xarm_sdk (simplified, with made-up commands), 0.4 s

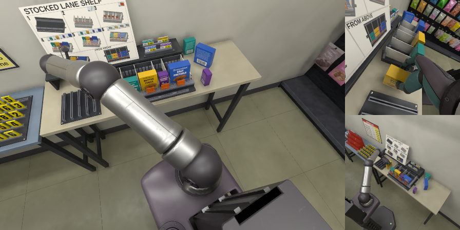R 672 174 69, 23 -6 -97, -26 -96 0, 32, tips 15 23 124, 24 70 125, 7 70 125, -10 40 63, -21 39 57. Base. Camera 3 123 694, 45 -24 -86, -47 -88 0
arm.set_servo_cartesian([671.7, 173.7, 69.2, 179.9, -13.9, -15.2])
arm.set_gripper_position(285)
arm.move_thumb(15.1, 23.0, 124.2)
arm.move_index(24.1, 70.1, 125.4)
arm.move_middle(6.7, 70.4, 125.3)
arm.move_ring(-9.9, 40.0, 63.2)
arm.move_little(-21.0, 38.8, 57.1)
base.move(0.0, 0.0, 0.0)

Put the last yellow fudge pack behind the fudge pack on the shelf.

arm.set_servo_cartesian([672.1, 172.9, 88.5, 179.9, -13.9, -15.2])
arm.set_gripper_position(155)
arm.move_thumb(18.0, 51.8, 115.4)
arm.move_index(21.7, 54.1, 121.3)
arm.move_middle(5.4, 55.4, 120.4)
arm.move_ring(-9.8, 40.0, 58.3)
arm.move_little(-20.7, 39.6, 53.2)
